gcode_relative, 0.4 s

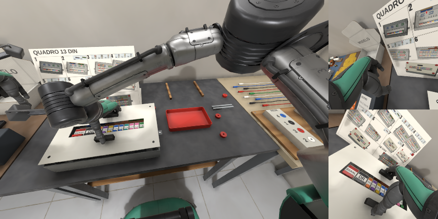R 410 150 97, 0 1 -100, 100 0 0, 96, tips 15 -17 120, 22 112 121, 4 111 123, -12 111 119, -28 103 103. L 525 437 150, 0 0 -100, -82 -58 0, 32, tips 15 -14 125, 15 -79 125, 6 -44 74, -10 -40 66, -21 -39 60. Base. Head -9 38. Camera 144 -13 426, 69 -12 -72, -15 -99 2

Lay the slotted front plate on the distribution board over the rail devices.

T1 G91 G1 X0.2 Y-0.9 Z-1.3 A-0.5 B0.1 C0.0 S96.0
T2 G91 G1 X0.0 Y0.0 Z0.0 A0.0 B0.0 C0.0 S32.8
